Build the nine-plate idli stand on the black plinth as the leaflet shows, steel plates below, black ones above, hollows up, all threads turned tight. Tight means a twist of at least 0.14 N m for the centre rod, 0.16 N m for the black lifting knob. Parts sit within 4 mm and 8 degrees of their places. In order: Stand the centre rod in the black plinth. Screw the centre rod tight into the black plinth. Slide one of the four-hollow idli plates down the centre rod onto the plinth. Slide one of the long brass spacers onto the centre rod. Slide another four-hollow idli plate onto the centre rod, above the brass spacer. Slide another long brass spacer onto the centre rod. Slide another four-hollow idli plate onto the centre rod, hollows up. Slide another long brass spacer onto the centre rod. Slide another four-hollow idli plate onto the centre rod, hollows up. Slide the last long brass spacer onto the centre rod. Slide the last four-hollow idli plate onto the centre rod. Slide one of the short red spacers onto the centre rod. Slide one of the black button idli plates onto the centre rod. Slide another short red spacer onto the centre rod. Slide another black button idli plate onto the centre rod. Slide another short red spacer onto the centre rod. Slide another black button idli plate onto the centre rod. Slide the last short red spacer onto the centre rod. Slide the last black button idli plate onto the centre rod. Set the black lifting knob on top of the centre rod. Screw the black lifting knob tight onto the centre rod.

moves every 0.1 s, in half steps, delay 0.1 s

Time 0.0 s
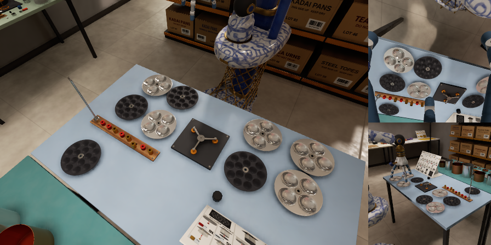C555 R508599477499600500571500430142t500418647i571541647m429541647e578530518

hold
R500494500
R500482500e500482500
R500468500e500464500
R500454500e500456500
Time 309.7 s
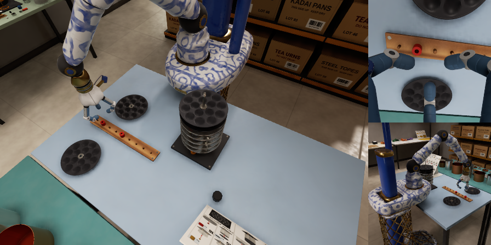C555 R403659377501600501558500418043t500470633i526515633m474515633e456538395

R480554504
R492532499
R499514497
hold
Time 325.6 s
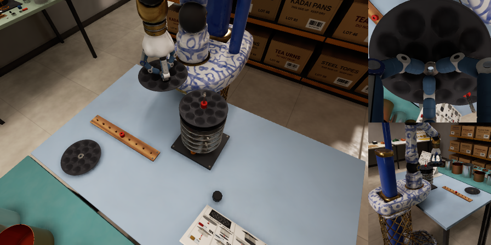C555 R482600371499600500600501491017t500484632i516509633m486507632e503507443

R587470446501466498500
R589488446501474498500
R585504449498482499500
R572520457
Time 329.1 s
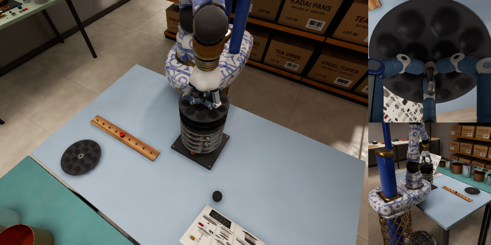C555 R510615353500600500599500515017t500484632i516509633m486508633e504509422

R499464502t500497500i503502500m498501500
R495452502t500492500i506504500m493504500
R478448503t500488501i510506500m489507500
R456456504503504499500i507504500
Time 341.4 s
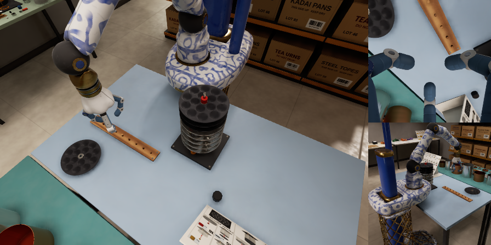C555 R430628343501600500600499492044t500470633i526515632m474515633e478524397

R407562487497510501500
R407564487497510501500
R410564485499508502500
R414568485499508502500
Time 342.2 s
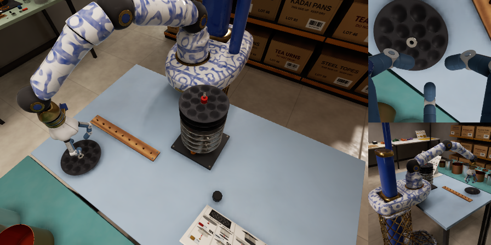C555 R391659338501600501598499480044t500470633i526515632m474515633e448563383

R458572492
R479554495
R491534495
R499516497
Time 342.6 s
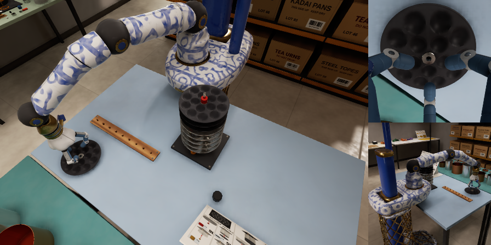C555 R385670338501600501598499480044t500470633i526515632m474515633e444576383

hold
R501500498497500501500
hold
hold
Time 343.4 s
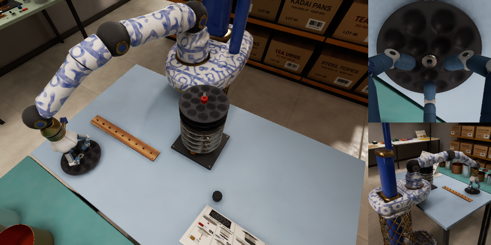C555 R385674337500600500598500480037t500472633i523513633m478513633e443579383

R501526498i495497500m505497500
R500518500t500504500i495497500m505497500
R500510500t500503500i495497500m505497500
R500506500t500503500i495497500m505497500
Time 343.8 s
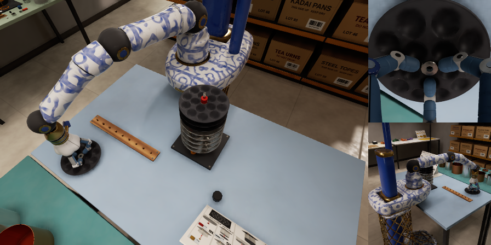C555 R385678336500600500598500480026t500477633i518510633m483510633e443582383

Rt500504500i495497500m504497500
Rt500504500i499500500m504497500
Rt500504500m501500500
Rt500499500i499500500
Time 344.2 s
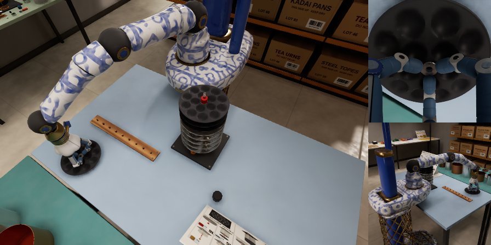C555 R385679336500600500598500480018t500482633i516509633m487508633e443582383

Rt500501499i495497498m503498498
Rt500502498i494496496m505496496
Ri494497497m505497497
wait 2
R500496500
R500486500
R502468501
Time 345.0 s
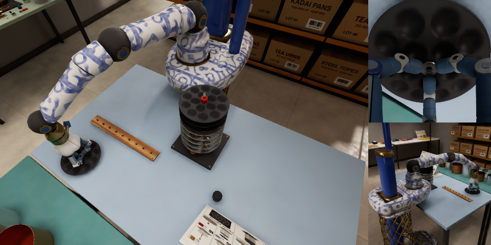C555 R385678336500600500598500479017t500482632i515508633m487507633e443581383

R506448502t500503498i494497496m506497496
R516428503
R527412503
R540406506500496500500
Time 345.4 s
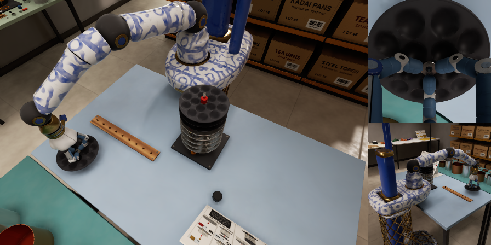C555 R387666337500600499598500479017t500481632i515508633m487507633e445573383

R552408508503492499500e547406506
R561410508503492499500e552410508
R568416507501492498500e554414515
R574420511501492498500
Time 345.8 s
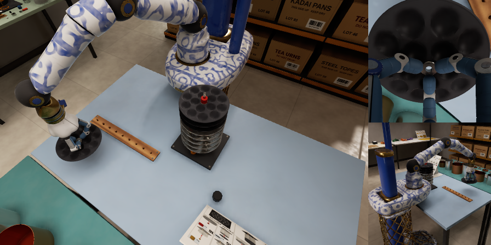C555 R399647338500600499599500484017t500481632i515508633m487507633e454552385

R578424512503492499500
R581428511503490499500
R583430510501490498500
R587434511501492498500
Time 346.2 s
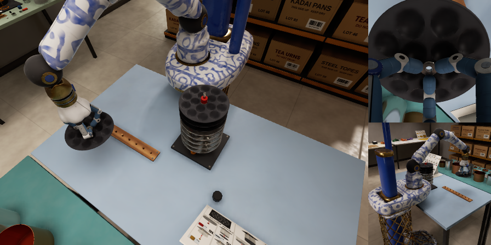C555 R418630341500600499600500492017t500481632i515508633m487507633e470531393

R589436512503492499500
R589438512503490499500
R591440513503490499500
R593446513501492498500
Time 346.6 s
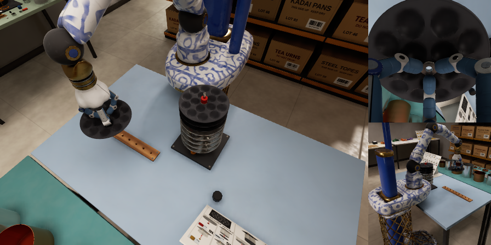C555 R437617344499600500600501498017t500481632i515508633m487507632e482520402

R595448512501492498500
R595450512503490499500
R597452513503490499500
R599454513501490498500
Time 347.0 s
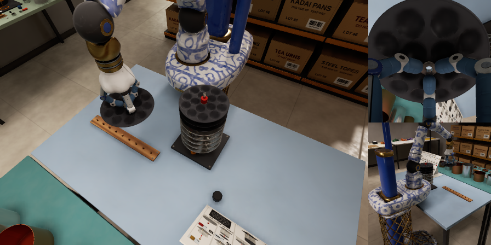C555 R454607346499600500600501504017t500481632i515508633m487507632e490514410

R601458514501492498500
R602462512501492498500
R602466512503490499500
R605472513503490499500
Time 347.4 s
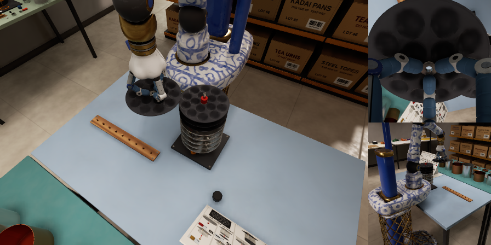C555 R476599349499600499599501510017t500481632i515508633m487507632e497510421

R605480513501492498500
R605490513
R604500513501498498500
R587514511
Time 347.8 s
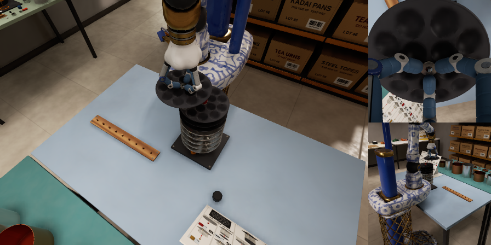C555 R498596352499600499599501515017t500481632i515508633m487507632e502508429

R565524508
R540524506
R518518502
R506510502
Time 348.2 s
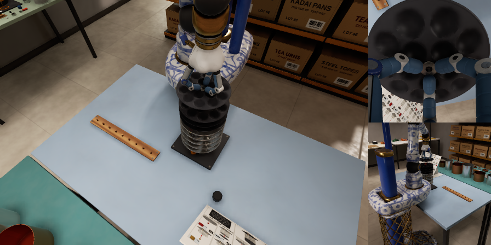C555 R510600353500600500599500515017t500481632i515508633m487507632e504508429

hold
hold
hold
R500502500
R500506500
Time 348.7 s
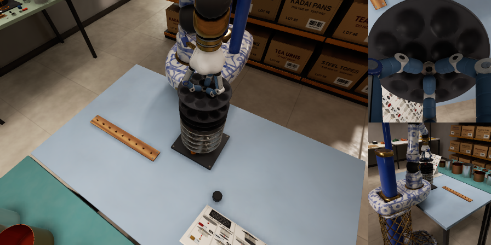C555 R511601353500600500599500515017t500481632i515508633m487507632e504508428

R501510498
R500510500
R500510500
R500508500
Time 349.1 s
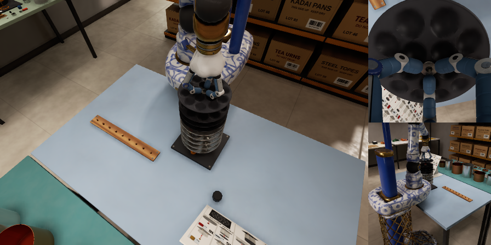C555 R511604353500600500599500515017t500481632i515508633m487507632e504508427

R500504500
hold
hold
R499502502
R499508502
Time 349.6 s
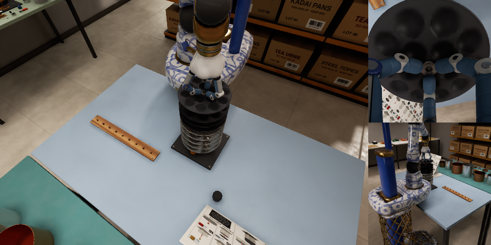C555 R511605353500600500599500515017t500481632i515508633m487507632e504508427

R500514500
R500516500t500503499i493498496
R499514502
R499510502
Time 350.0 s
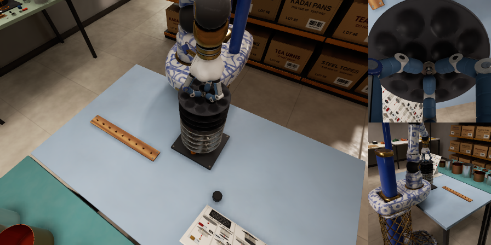C555 R511607353500600500599500515017t500481632i515508633m487507633e504508426

hold
hold
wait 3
R497498501
hold
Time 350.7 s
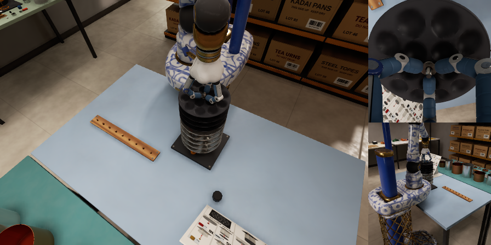C555 R511609353500600500599500515017t500482633i515508633m487507633e504509425

Rm507497496
hold
hold
Rt500501499i497499498m504499498
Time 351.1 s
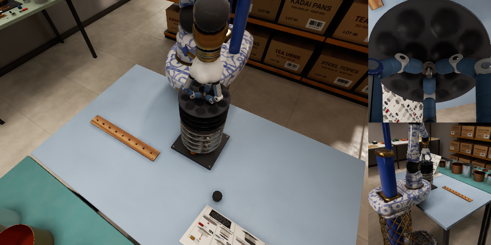C555 R511609353500600500599500515017t500482632i514508633m487508633e504509425

R499496502t500499500i500500501m500499500
R499490502i501501500m499500500
R498480499t500498500i502501500m498501499
R500462494t500497500i503502500m497502500
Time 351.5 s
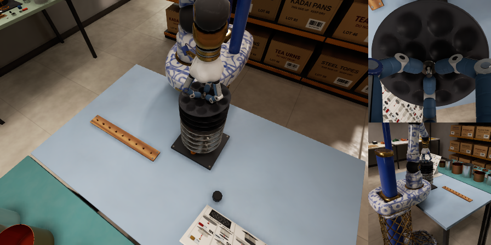C555 R511608354500600500599500515018t500481632i514508633m486508633e504508426

R503448486t500492500i507504500m492505500
R507440467500496500500t500488501i511506500m488507500
R512444443500494500500i510506500m489506500
R518466419502490501500m493504500
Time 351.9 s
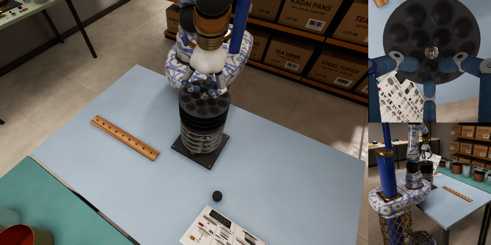C555 R511596349500600499599500517038t500471633i523513633m477513633e504509424

R520494405500486500500t500498500
R520522399500486500500t500500499
R521542404500486500500e512542405
R521560410498484499500
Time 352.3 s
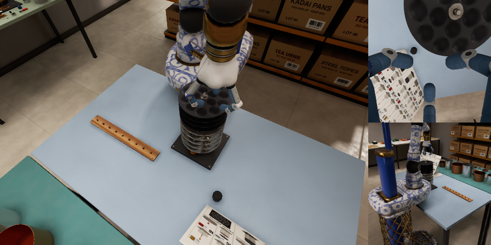C555 R515595332500600501597500525047t500468633i527516633m472516633e504513409

R518570417496484499500
R516580425496484499500
R513588432497484501500
R512594441497486501500
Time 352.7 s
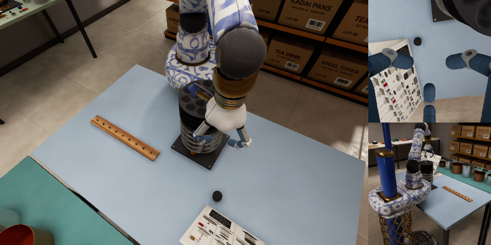C555 R519611312500600501593499537047t500468632i527516633m472516633e507527386

R511598449498486499500
R511602457498484499500
R509606463496484499500
R508606471496486499500
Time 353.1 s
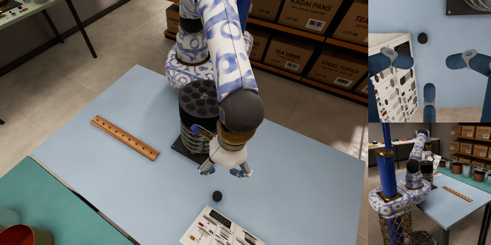C555 R521632301500600501588499547047t500468632i527516633m472516633e507541374

R506608477498486499500
R505610480498488499500
R503610486498492499500
R503600492497494501500
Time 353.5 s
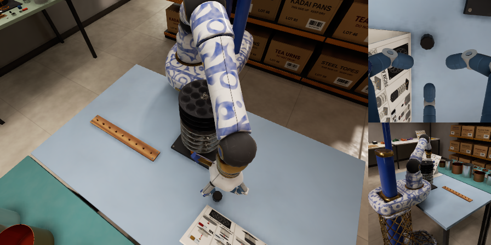C555 R523654296500600501584499555047t500468632i527516633m472516633e508555365

R501584498e512548479
R500560500e510532489
R500536500498500499500
R500516500
